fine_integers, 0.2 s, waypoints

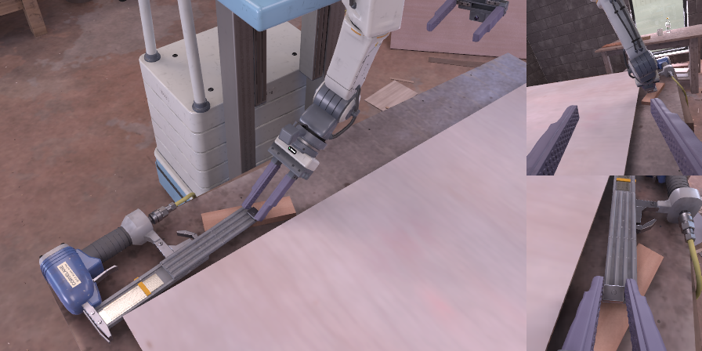R 551 -413 41, 3 -75 -67, -99 -12 8, 24. L 550 50 242, 26 -96 -12, -96 -24 -15, 80. Camera 1062 -754 782, -56 39 -73, 58 81 -1
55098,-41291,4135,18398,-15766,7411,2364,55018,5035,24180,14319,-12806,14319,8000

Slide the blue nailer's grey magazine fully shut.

55536,-44098,4135,18454,-15846,7317,0,54981,5016,24192,14321,-12805,14319,8000
